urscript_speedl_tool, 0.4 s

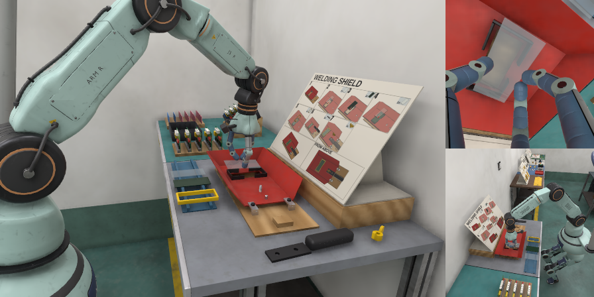R 60 319 873, -9 99 10, -24 -12 96, 28, tips 0 -45 147, 9 7 147, -9 7 147. Base. Camera 390, 0 32 95, 100 -1 0

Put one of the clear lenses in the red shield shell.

speedl(in_tool([-0.001, -0.004, 0.010, 0.00, 0.00, 0.00]), a=5)
rq_move(231)
set_thumb([0.000, 0.000, 0.000])
set_index([0.000, 0.000, 0.000])
set_middle([0.000, 0.000, 0.000])
set_base([0.000, 0.000, 0.000])
